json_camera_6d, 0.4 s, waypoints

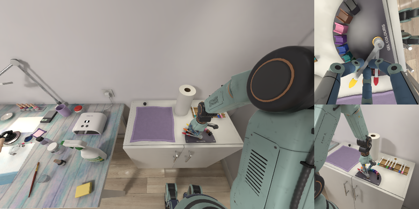R 253 180 706, 3 62 78, -75 54 -39, 8, tips 0 -14 148, 10 7 146, -8 6 146. Base. Camera 697, 0 -65 -76
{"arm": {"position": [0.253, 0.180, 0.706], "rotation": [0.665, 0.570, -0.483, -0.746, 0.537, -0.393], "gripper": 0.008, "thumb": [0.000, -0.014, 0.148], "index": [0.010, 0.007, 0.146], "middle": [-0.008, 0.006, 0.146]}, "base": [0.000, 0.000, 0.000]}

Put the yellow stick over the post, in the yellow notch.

{"arm": {"position": [0.253, 0.184, 0.711], "rotation": [0.668, 0.569, -0.480, -0.743, 0.540, -0.395], "gripper": 0.000, "thumb": [0.000, -0.010, 0.146], "index": [0.009, 0.004, 0.145], "middle": [-0.007, 0.004, 0.146]}, "base": [0.000, 0.000, 0.000]}
